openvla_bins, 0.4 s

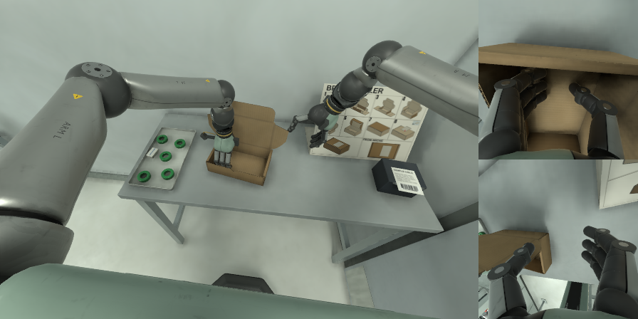R 236 -92 680, -31 44 84, 90 43 10, 79, tips 0 -49 145, 23 48 147, 0 47 147, -23 48 147. L -51 -2 771, 2 63 78, 31 -74 60, 35, tips 0 27 145, 23 -27 147, 0 -26 147, -23 -26 147. Base. Camera 621, 0 -63 -78

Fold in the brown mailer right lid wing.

116 128 133 125 128 129 160 128 128 128 128 128 128 128 128 128 128 128 128 128 128 128 128 128 128 78 128 128 128 128 129 129 128 128 128 128 128 128 128 128 128
